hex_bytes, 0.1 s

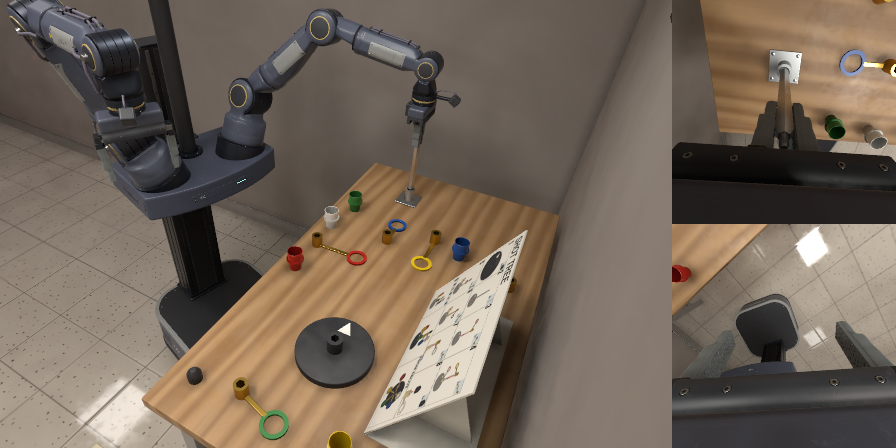R -374 455 762, 0 100 0, -87 0 -49, 110. L 258 602 1191, -1 100 1, -49 0 -87, 16. Base. Camera 816, 1 61 79, 100 -2 0

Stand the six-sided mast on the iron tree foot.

8008008008008008000008007FC7D1800800800EB7800800800
